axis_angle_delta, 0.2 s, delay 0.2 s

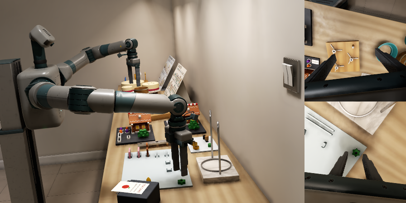R 630 -621 63, 0 0 -100, 33 -94 0, 48. L 553 449 226, 0 0 -100, -28 96 0, 128. Base. Camera 411 -1873 643, 10 97 -23, 99 -13 -8

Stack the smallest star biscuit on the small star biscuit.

right position: 0.1 -0.4 -0.2; rotation: -0.84 -0.53 -0.11 0.4
left position: 0.0 0.0 0.0
base: 0.0 0.0 0.0
